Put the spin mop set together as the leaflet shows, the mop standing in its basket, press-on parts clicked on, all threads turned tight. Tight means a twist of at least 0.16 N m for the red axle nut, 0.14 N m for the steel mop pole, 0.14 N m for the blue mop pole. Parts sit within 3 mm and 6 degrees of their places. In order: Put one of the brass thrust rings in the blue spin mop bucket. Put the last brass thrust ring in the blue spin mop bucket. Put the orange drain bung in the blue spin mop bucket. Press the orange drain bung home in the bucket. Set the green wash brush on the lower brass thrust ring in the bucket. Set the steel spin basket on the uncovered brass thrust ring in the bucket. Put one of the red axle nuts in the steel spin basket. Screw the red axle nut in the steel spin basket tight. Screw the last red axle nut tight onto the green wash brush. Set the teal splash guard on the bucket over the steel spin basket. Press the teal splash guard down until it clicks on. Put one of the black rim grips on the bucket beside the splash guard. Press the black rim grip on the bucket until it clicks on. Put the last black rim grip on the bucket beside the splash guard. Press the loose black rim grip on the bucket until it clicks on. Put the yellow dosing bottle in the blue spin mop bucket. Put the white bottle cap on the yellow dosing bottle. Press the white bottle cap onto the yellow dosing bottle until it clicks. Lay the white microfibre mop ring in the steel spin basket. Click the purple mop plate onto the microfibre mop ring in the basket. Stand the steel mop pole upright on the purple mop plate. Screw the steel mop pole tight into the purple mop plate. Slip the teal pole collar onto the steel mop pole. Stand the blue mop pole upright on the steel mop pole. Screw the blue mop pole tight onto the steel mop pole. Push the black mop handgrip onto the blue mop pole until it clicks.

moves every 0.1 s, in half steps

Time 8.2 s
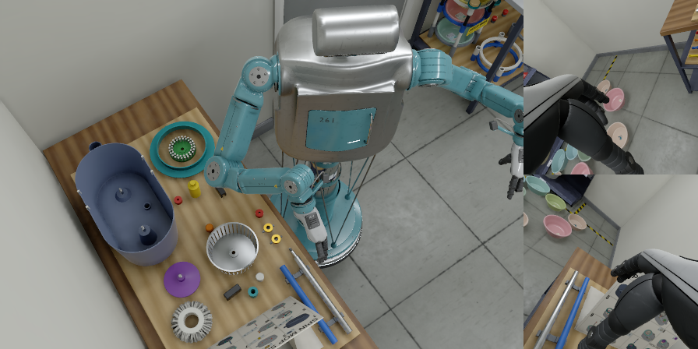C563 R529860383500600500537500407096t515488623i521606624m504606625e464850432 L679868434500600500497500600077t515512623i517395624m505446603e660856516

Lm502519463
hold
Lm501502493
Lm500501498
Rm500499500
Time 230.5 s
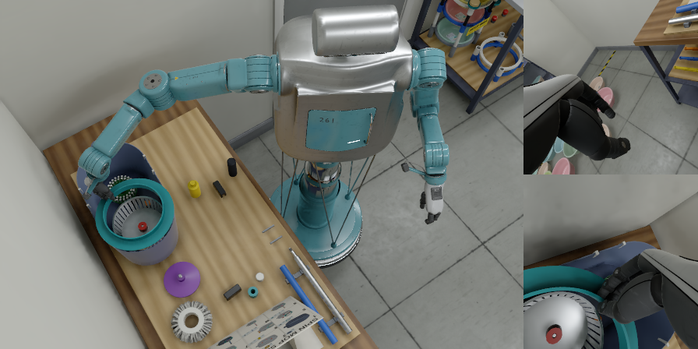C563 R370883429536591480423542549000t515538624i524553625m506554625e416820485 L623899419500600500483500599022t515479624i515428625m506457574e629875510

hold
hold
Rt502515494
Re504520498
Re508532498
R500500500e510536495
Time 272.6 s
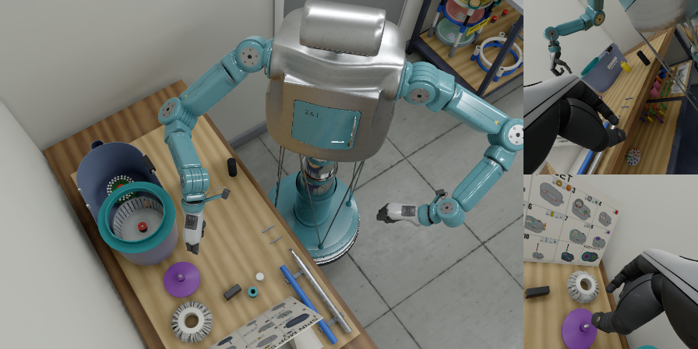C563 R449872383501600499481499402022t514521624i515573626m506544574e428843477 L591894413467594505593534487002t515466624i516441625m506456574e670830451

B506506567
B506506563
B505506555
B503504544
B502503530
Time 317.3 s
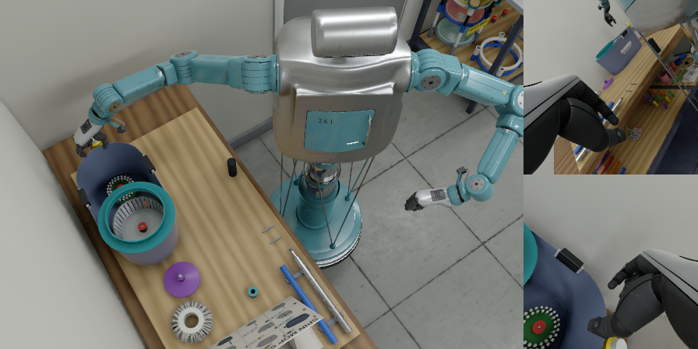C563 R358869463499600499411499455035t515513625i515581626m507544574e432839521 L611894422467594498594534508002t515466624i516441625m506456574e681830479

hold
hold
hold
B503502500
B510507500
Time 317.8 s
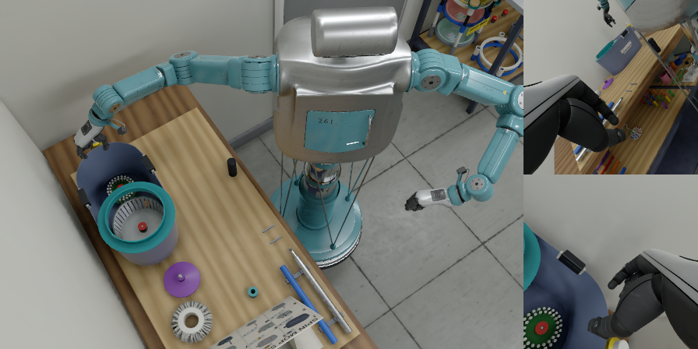C563 R358869462500600499411500455035t515513625i515581626m507544574e432839520 L611894421467594498594533508002t515466624i516441625m506456574e681830479

B521514500
B532521500
B541526501
B547530501
B550533501
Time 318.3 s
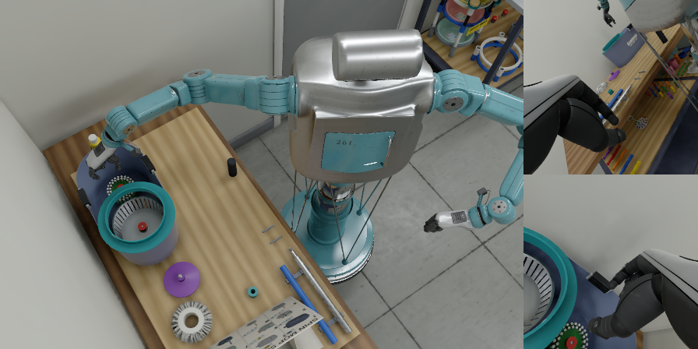C563 R372869440500600499411500454035t515513625i515581626m507544574e444839502 L625894401467594498594533509002t515466624i516441625m506456574e693830461

B551534501
B549532501
B544529500
B537524500
B528518500
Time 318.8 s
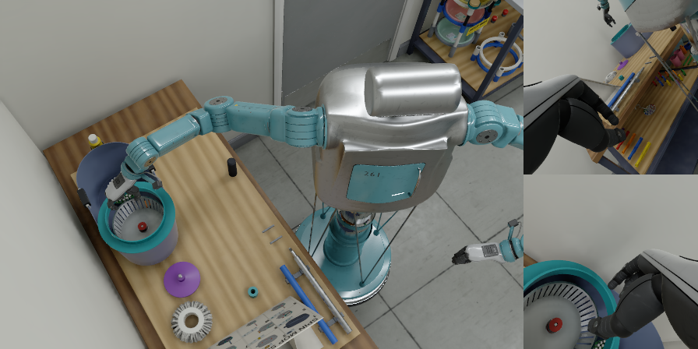C563 R389869415500600500411500454035t515513625i515581626m507544574e461839476 L642894376466594498594534509002t515466624i516441625m506456574e710830436

B517511501
B507504500
hold
hold
hold
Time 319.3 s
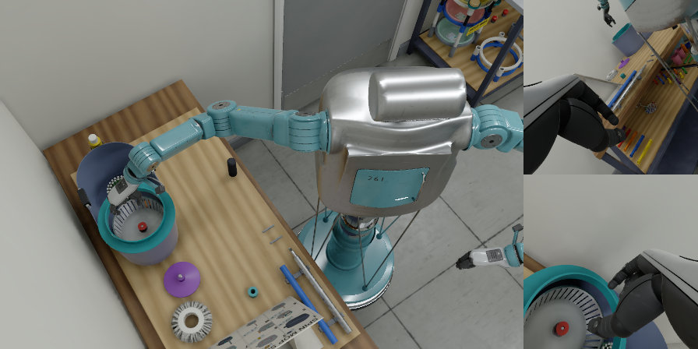C563 R390869413500600500411500454035t515513625i515581626m507544574e464839472 L644894374467594498594534509002t515466624i516441625m506456574e713830432

hold
hold
hold
hold
R508512477500502500500
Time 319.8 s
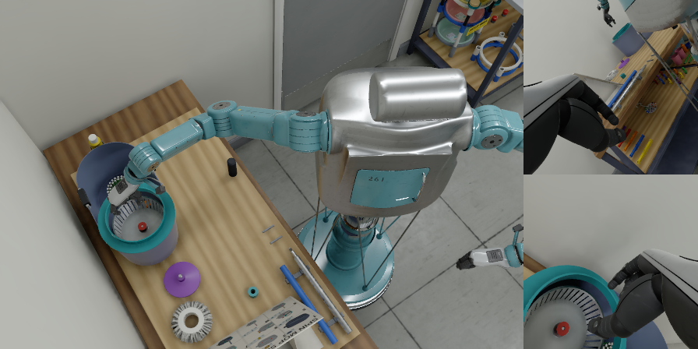C563 R391870413500600500411500455035t515513625i515581626m507544574e464839472 L644894374466594498594534509002t515466624i516441625m506456574e713830432

R518526450501506498500
R526538426501508498500
R530546415502510497500
R532552409502510497500
R533558407500508496500
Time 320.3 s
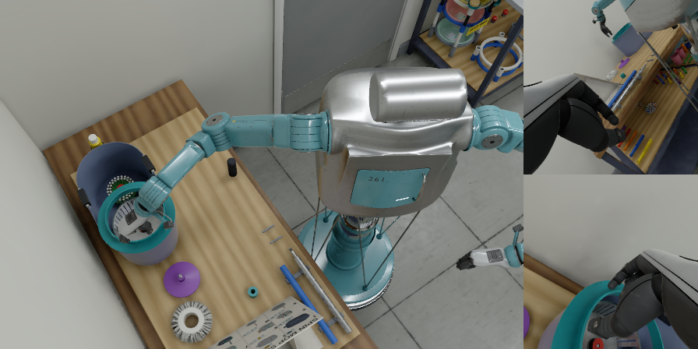C563 R399881392503600501408503462035t515513625i515581626m507544574e461842462 L644894374467594498594534509002t515466624i516441625m506456574e713830431

R533562407
R532566409499502497500e486504439
R531570413502500497500
R532572416502498497500
R534572417500498496500
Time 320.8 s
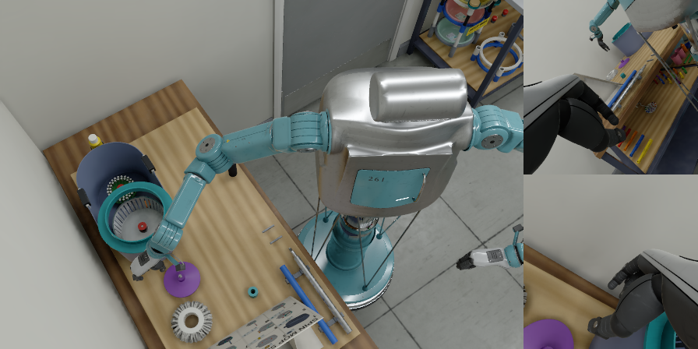C563 R407900368506600503407506463035t515513625i515581626m507544574e458844444 L644894374467594498594533509002t515466624i516441625m506456574e713830431

R536572416
R538574418499502497500
R540572419499504497500
R541566420500502496500
R538560425501502498500
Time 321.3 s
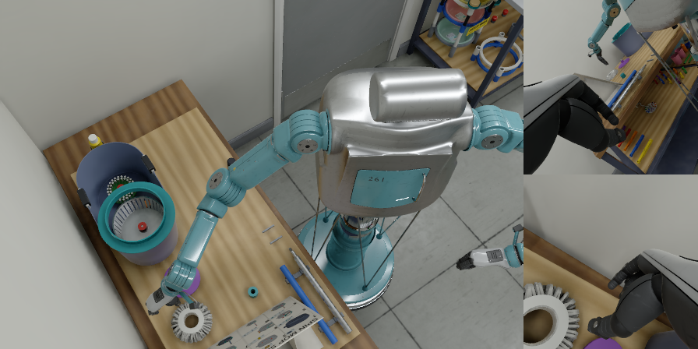C563 R418919346509599504407510465035t515513625i515581626m507544574e466852421 L644894374467594498594533509002t515466624i516441625m506456574e713830431

R531550439500502500500
R523536456498502499500
R512518477
R505506492
R500500500500500500500
hold
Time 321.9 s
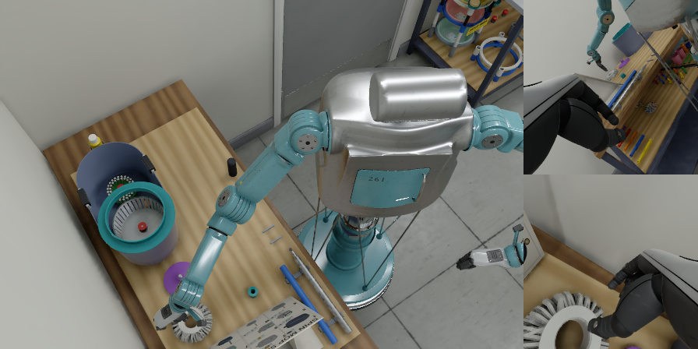C563 R422925338510599503407510466035t515513625i515581626m507544574e473853407 L644894374467594498594534509002t515466624i516441625m506456574e713830431

R500504500
R503518502
R505534503
R505538503
R503534502t500502500i500498500
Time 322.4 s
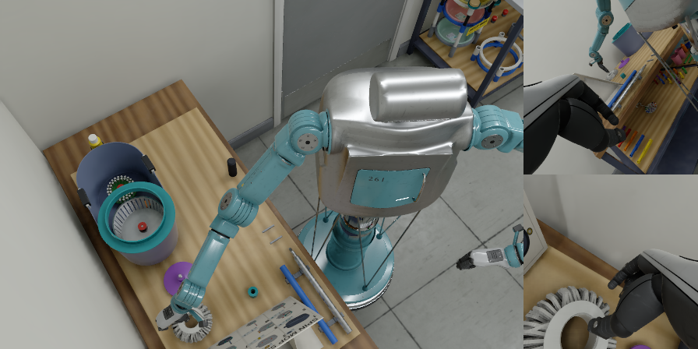C563 R423931339510599503407511466035t515513625i515581626m507544574e475853405 L644894374466594498594534509002t515466624i516441625m506456574e713830431

R502530501t501506499i501495499m500499499
R500528500t500502500i500498500m500499500
R500518500
hold
hold
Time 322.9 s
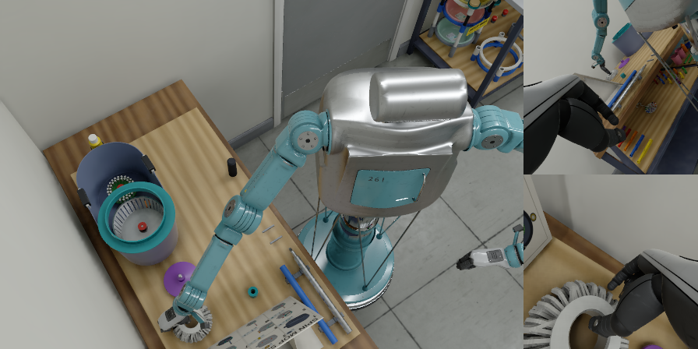C563 R423936339510599503407511466031t515515625i515579626m507543574e478852399 L644894374466594498594534509002t515466624i516441625m506456574e713830431

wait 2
Rt500502500i500496500
Rt500504500i500494500
Rt500504500i500494500
Rt500505500i500494500
Rt500504500i500499500
Ri500494499
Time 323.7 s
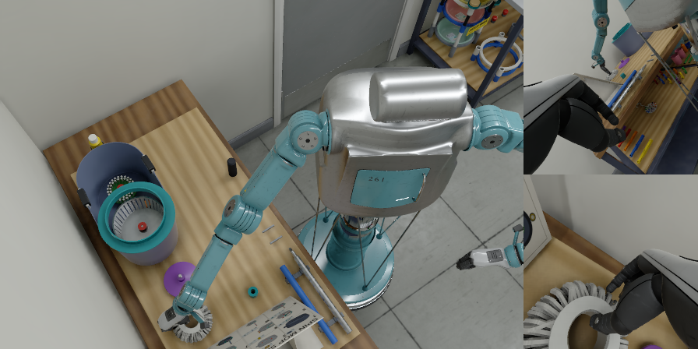C563 R423936339510599503407510466025t515519625i515574626m507543574e478852399 L644894374466594498594534509002t515466624i516441625m506456574e713830431

Rt501510498i502488497m500500498
Rt501517496i502481495m500500497
Rt501519496i502481495m500500497
Rt501520496i502481496m500500497
Rt501519496m500500497
Rm500500497
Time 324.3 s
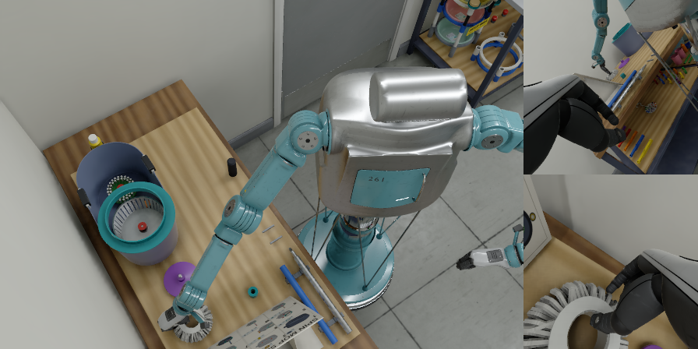C563 R423936339510599503407510466023t515519625i515572625m507543570e478852399 L644894374466594498594534509002t515466624i516441625m506456574e713830431

Ri503481495m500500497
R500496500
R497474501m500500497
R496450502
R493432512m500500497
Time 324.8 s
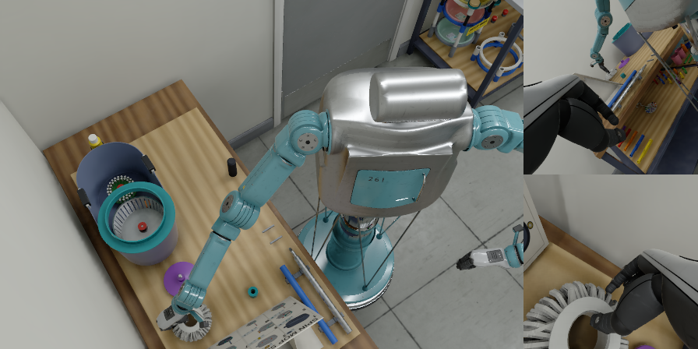C563 R422931339510599503407510466023t515519625i516571626m507543566e475854405 L644894374466594498594534509002t515466624i516441625m506456574e713830431

R485422524500500500500
R473410539499498502500
R463402550m500501499
R459396557499496502500
R459396557
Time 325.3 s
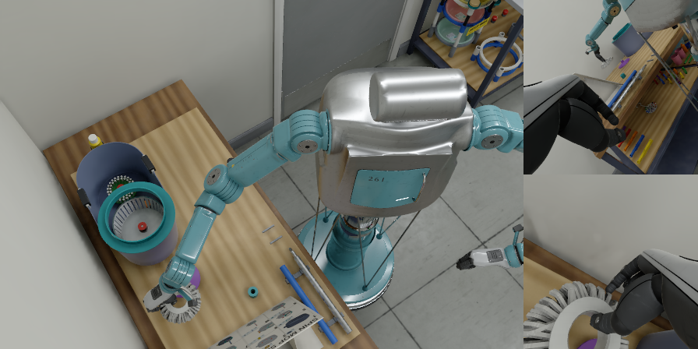C563 R415907350508600503407508464023t515519625i516571626m507544563e463850425 L644894374466594498594534509002t515466624i516441625m506456574e713830431

R458398559501496503500
R457400560501496503500
R453406567499492502500
R449416577498490503500
R446432589498486503500
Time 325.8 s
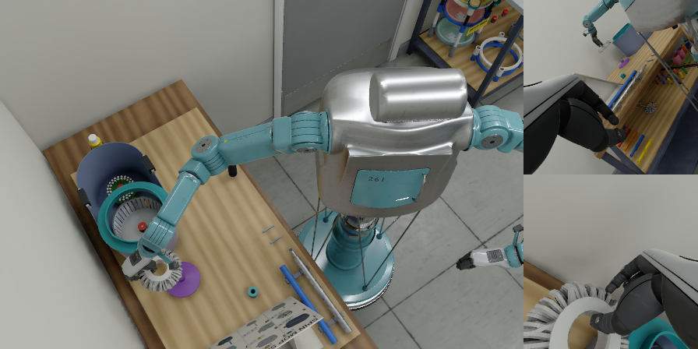C563 R403882368505600502409505459023t515519625i516571626m507544563e455839442 L644894374466594498594534509002t515466624i516441625m506456574e713830431

R445448598498482503500
R445466605497482505500
R449482610498482506500t503520496m500501499
R453498615498480506500
R460508612497482505500
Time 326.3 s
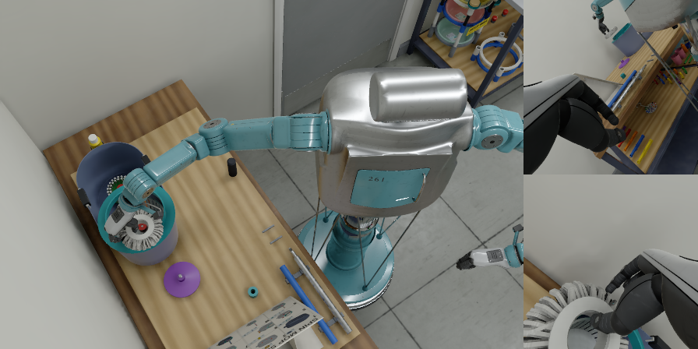C563 R389874396500600499418500443024t516519625i516571626m507545563e459841459 L644894374466594498594534509002t515466624i516441625m506456574e713830432

R467520593498486503500
R477524566501488503500e510500525
R487518535e505498515
Re501498506
R500500500
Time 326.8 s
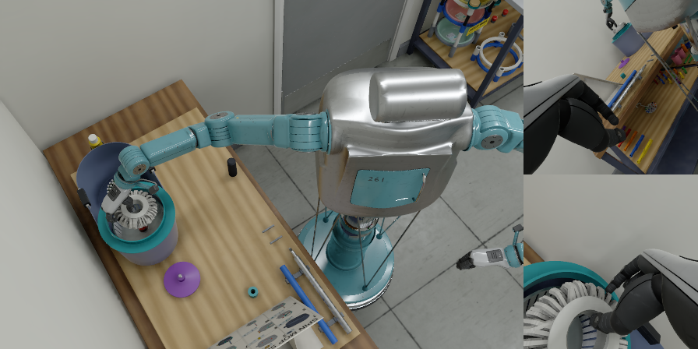C563 R383878411498600498423498437024t516519625i516571626m507545562e462842465 L644894374466594498594534509002t515466624i516441625m506456574e713830431

hold
R500502500
R498520499
R498540499
R498550499498500499500
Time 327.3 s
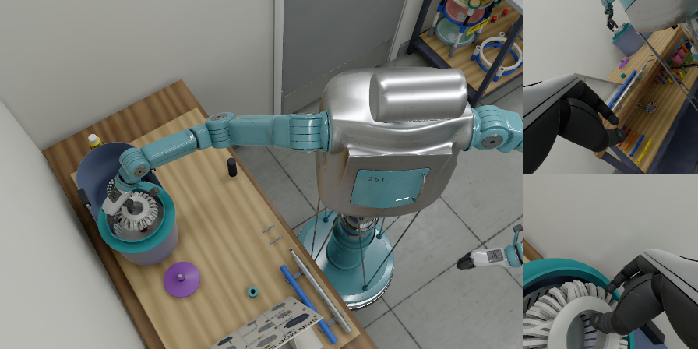C563 R383883411498600498423498437024t516519625i516571626m507545562e463843464 L644894374467594498594534509002t515466624i516441625m506456574e713830431

R498550499
R500550500
R500550500
R498550499
R498550499498500499500
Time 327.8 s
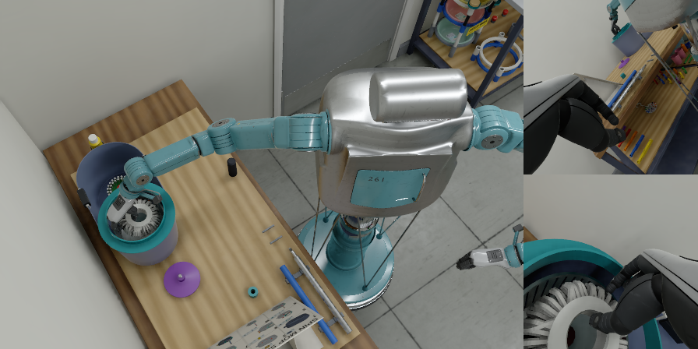C563 R383896411499600498423497437024t516519625i516571626m507545562e464847461 L644894374466594498594534509002t515466624i516441625m506456574e713830431

R498544499
R500536500
R500532500
R500532500
R500532500
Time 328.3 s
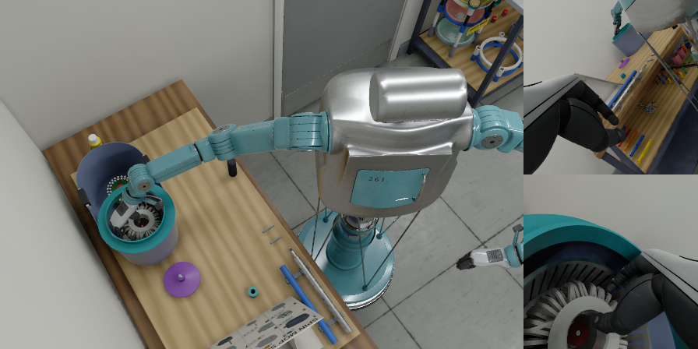C563 R383907411499600497423497437024t516519625i516571625m507545562e465850458 L644894374466594498594534509002t515466624i516441625m506456574e713830431

R500532500
R500520500
hold
Rt501520495
hold
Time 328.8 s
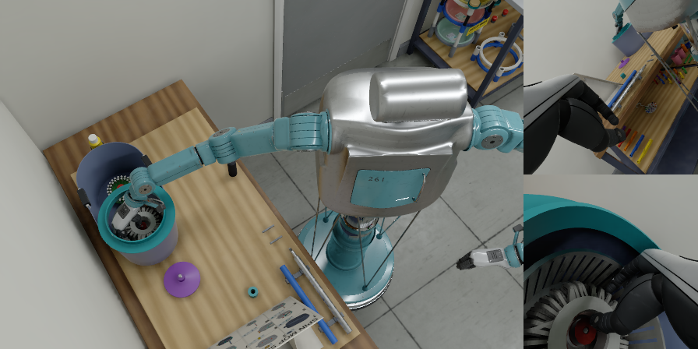C563 R383911411499600497423497437024t516519625i516571626m507545562e465851456 L644894374466594498594534509002t515466624i516441625m506456574e713830431

Rt500515497i501486497
Rt500505499i500495499
Rt500499500i500501500
Rt500498500
Ri501501500
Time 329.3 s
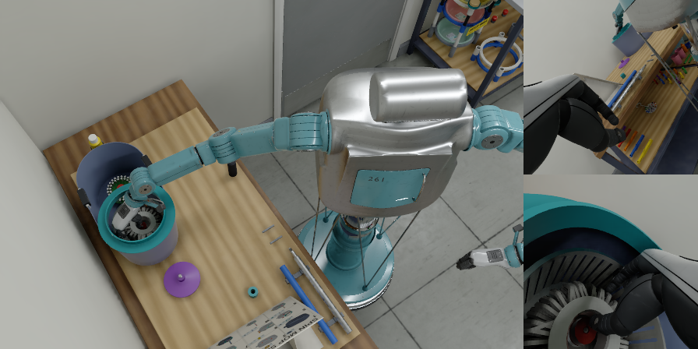C563 R383911411499600497423497437027t516517624i515573626m507545562e465851456 L644894374466594498594534509002t515466624i516441625m506456574e713830431

Rt500498500i500502500
Rt500496500i500504500
Ri500505500
Rt500499500
Ri500504500
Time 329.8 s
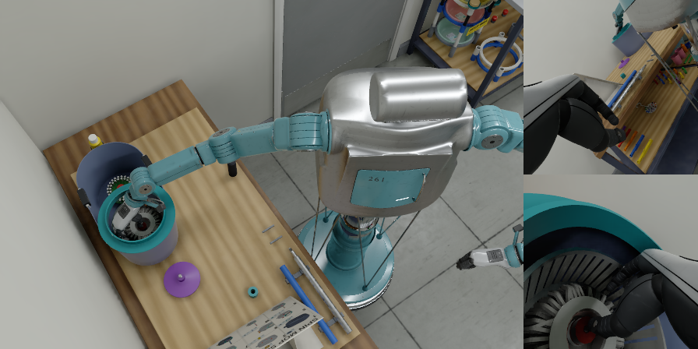C563 R383911411499600497423497437032t516514624i516576626m507545562e465851456 L644894374466594498594534509002t515466624i516441625m506456574e713830431

R498498499499500502500i500504500
hold
R500496500
R501484498
R503474499
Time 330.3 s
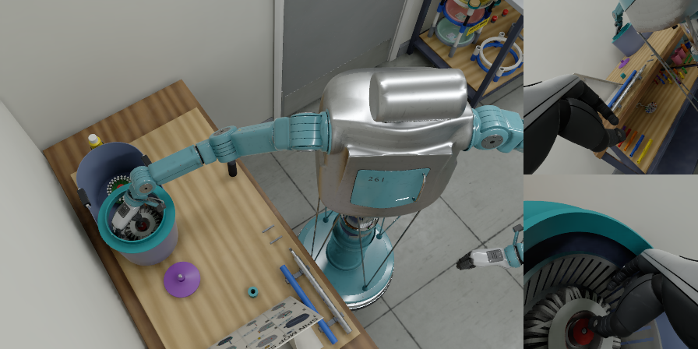C563 R383909410498600496423496437032t516514624i516578626m507545562e466851457 L644894374466594498594534509002t515466624i516441625m506456574e713830431

R503466502
R502462504
R501452503
R502442501i500500499m500499504
R502442501t500501500i500499500m500498507
